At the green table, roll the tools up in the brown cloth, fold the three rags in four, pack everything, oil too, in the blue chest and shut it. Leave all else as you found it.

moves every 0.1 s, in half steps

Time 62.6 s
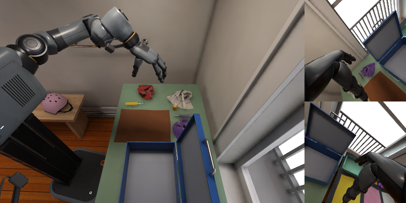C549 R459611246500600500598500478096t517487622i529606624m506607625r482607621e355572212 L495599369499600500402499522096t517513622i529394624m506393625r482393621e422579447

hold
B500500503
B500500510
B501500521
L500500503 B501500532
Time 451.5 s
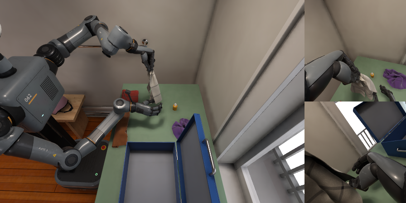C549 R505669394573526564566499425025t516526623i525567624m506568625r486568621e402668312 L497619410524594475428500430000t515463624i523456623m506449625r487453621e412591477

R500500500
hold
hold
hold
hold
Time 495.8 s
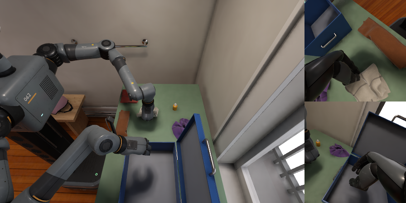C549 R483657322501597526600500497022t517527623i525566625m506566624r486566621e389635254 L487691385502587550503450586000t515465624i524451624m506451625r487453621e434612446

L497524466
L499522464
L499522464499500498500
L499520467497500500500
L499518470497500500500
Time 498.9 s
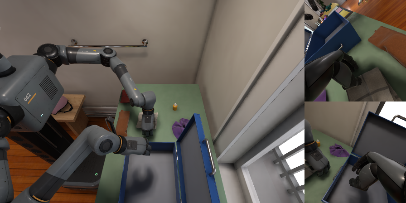C549 R483657322501597526600500497022t517527623i525566625m506566624r486566621e389635254 L487700366501598519503481598026t517475624i525432625m506432624r485431621e433622444

L498498486490500500500
L499496480486500502500
L500496484483500501500
L501488489482500500500
L503460500482494500500
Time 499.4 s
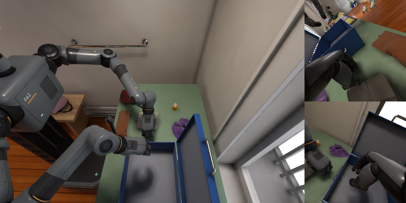C549 R483657322500597526600500497022t517527623i525566625m506566624r486566621e389635254 L487698362500600505503495600027t517475624i525432625m506432624r485431621e432625445

L508434509484486500500
L510438515487482500500
L511456517493478501500e491476533
L512470521494476499500e492480530
L514474523494474499500e487478534
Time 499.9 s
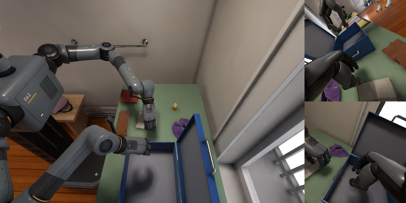C549 R483657322501597526600500497022t517527623i525566625m506566624r486566621e389635254 L490685366501600497484504599027t517475624i525432625m506432624r485431621e429620455

L512478527494470499500e485482536
L513478528497468500500
L516482531497468500500
L516484531497468500500
L516488531497468500500
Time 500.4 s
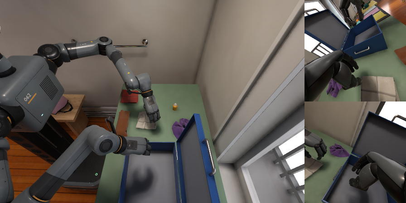C549 R483657322500597526600500497022t517527623i525566625m506566624r486566621e389635254 L494680374502600494455506589027t517475624i525432625m506432624r485431621e425616464

L517490530497468497500
L516492528497468497500
L515494527496468498500
L516496526495470497500
L519496526496470495500
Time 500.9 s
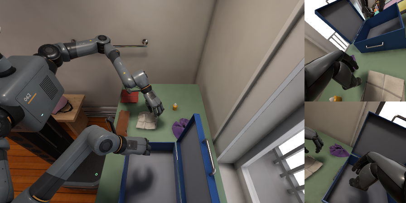C549 R483657322501597526600500497022t517527623i525566625m506566624r486566621e389635254 L499678382507599492432511572027t517475624i525432625m506432624r485431621e421616469

L518498524497470497500
L519498523497470497500
L520498525496470495500
L519498523496472495500
L518498522499474496500
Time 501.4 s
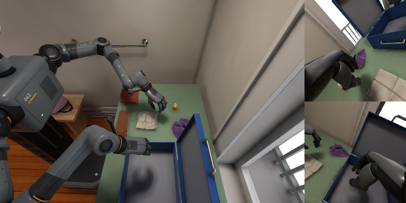C549 R483657322501597526600500497022t517527623i525566625m506566624r486566621e389635254 L504677388512599492415515551027t517475624i525432625m506432624r485431621e418620472

L515498518499476496500
L514500514499480496500
L512500511499484496500e500506497
L506500508499490498500
L502500506500494500500
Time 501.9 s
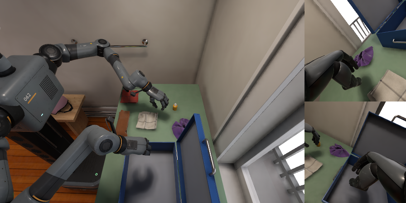C549 R483657322501597526600500497022t517527623i525566625m506566624r486566621e389634254 L507677391516599493409517538027t517475624i525432625m506432624r485431621e418623472

L503500503
hold
L500500500
hold
Lt500503500i500497500m500497500r500497500
L502500499499502498500t500507500i501493500m500493500r499493500
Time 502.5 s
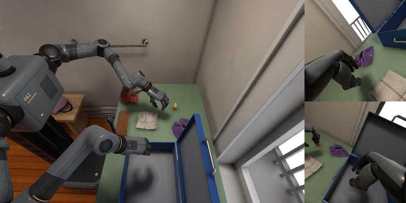C549 R483657322501597526600500497022t517527623i525566625m506566624r486566621e389634254 L508677391516599493409517537030t517477624i526430625m506430624r485430621e418623472

L504500499499504496500t500506500
L510502500498508494500
L513504500496512493500
L517508499494514489500
L522510498494516487500
